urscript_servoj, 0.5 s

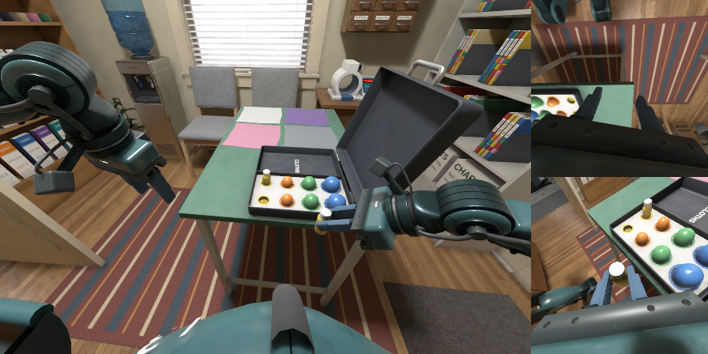R joints 68 70 -71 141 -102 45 8, 360 -99 102, 33 69 -65, 90 -44 -2, 27. L joints 123 70 -100 132 -75 92 -133, 344 252 168, 17 -4 -98, 26 97 1, 60. Torso joints 262. Base. Head 6 40. Camera 114 8 420, 76 7 -65, 10 -100 0
servoj([1.1824, 1.2244, -1.2446, 2.4562, -1.7728, 0.7821, 0.1378]) # right
rq_move(193) # right
servoj([2.1452, 1.2222, -1.7406, 2.3034, -1.3132, 1.6023, -2.3258]) # left
rq_move(117) # left
set_torso([0.262])
set_base([0.000, 0.000, 0.0000])
set_head([0.0981, 0.7015])

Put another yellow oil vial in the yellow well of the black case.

servoj([1.1878, 0.7180, -1.2667, 2.3752, -2.3779, 1.2113, 0.8861]) # right
rq_move(199) # right
